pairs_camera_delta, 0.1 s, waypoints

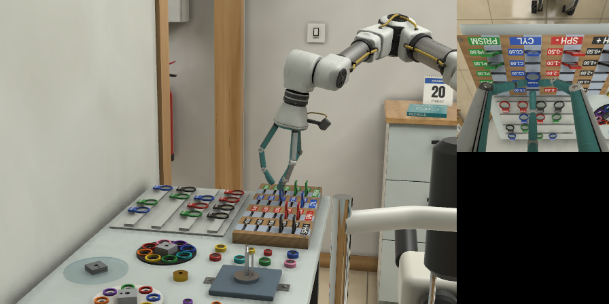R 122 75 1623, -19 94 27, -67 8 -74, 21, tips 0 -19 200, 16 10 200, -11 6 198. Base. Camera 542, 0 -97 -24

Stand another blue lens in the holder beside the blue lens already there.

position x=+26 y=+1 z=-7 rotation rx=+0.1 ry=+0.0 rz=+0.0 grip=-15 thumb thumb_x=+0 thumb_y=+4 thumb_z=-1 index index_x=-4 index_y=-6 index_z=-2 middle middle_x=-1 middle_y=+0 middle_z=+0 | base forward=+0 left=-1 turn_left=+0.0
